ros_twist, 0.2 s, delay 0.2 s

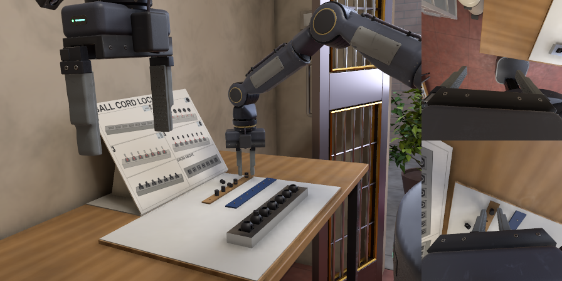R 598 -394 36, 0 1 -100, -92 -38 0, 23. L 418 341 297, 0 0 -100, 0 -100 0, 110. Camera 151 675 369, 45 -87 -20, -89 -45 -5

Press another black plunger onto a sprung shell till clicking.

right_twist: {linear: {x: -0.004, y: 0.001, z: -0.002}, angular: {x: -0.02, y: -0.02, z: 0.00}}
right_gripper: {position: 0.006}
left_twist: {linear: {x: 0.000, y: 0.000, z: 0.000}, angular: {x: 0.00, y: 0.00, z: 0.00}}
left_gripper: {position: 0.110}
